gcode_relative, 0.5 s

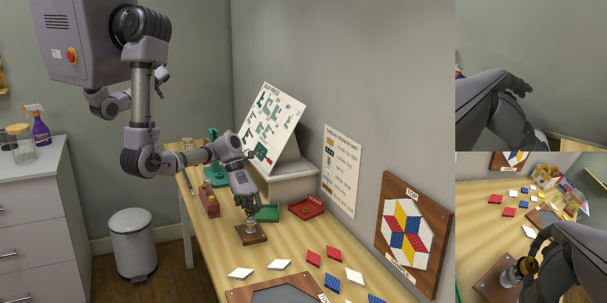R 220 -404 103, 0 0 -100, -40 -92 0, 16, tips 15 24 108, 22 65 110, 5 45 62, -12 42 56, -28 40 51. L 546 418 301, 38 6 -92, 2 -100 -5, 96, tips 15 12 123, 26 -105 124, 5 -106 125, -16 -106 122, -40 -102 103. Camera -637 -1060 779, 70 60 -40, 64 -77 -4

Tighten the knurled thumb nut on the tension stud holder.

T1 G91 G1 X3.6 Y-2.7 Z-0.7 A0.4 B0.3 C56.9 S20.5
T1 M100 (thumb) 0.0 -1.3 -0.2
T1 M100 (index) 0.2 6.5 -0.5
T1 M100 (middle) 0.0 -1.6 11.3
T1 M100 (ring) 0.1 -2.5 9.6
T1 M100 (little) -0.1 -1.4 6.9
